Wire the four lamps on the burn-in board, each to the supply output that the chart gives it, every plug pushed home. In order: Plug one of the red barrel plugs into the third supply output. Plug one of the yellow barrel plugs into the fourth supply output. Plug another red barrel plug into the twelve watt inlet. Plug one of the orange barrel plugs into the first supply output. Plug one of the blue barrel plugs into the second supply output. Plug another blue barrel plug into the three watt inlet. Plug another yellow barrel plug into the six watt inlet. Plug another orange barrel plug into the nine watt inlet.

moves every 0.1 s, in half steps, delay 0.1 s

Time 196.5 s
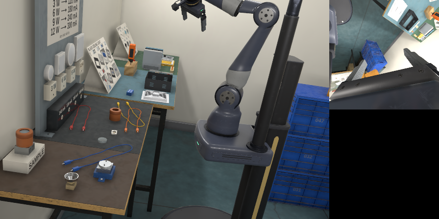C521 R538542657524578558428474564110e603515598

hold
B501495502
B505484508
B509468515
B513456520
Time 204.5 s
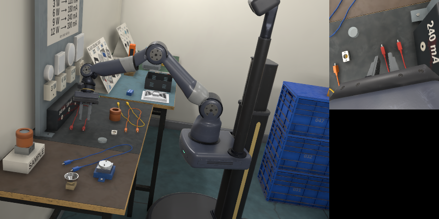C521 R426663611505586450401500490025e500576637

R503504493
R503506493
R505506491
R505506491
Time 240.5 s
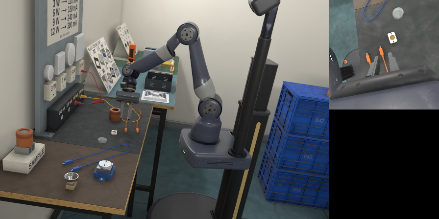C521 R473661621503587450400499493026e530551641

R505522493
hold
hold
hold
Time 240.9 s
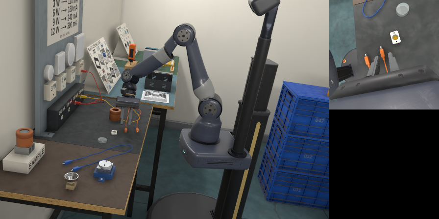C521 R473664620503587450400499492026e528552641

hold
hold
R500498500
hold
R500500500
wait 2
R507510493500500498500
R512520486
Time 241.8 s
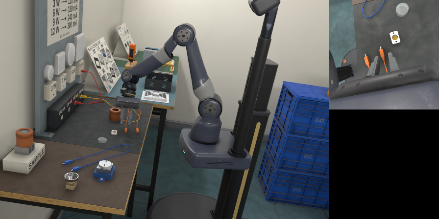C521 R473665619503587450400499492026e528552640

R510524484
R506522487
R503514493
R502504498
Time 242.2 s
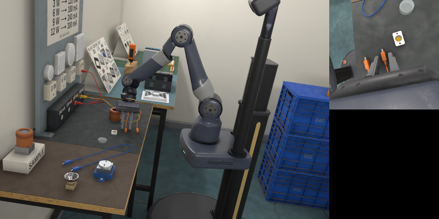C521 R475670616504587450400500492026e526553640

hold
R500498500500500500474
hold
hold
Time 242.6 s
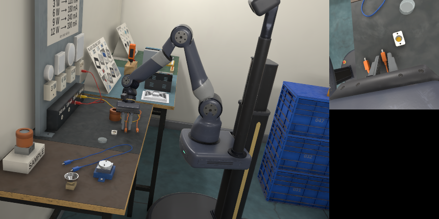C521 R475670616504587450400500492013e525553640

hold
R502496502
R502480502
R500458502
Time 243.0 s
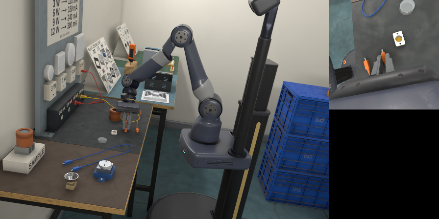C521 R475668616504587450400500492011e527552639

R501430504
R501406508
R499396508
R498396511500502500500
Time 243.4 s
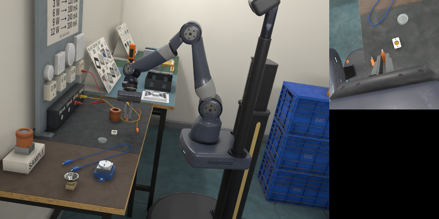C521 R474650618504587450400500492011e538547638

R489400518500508498500
R478404528498516498500
R464418538498526500500
R455432546500534500500
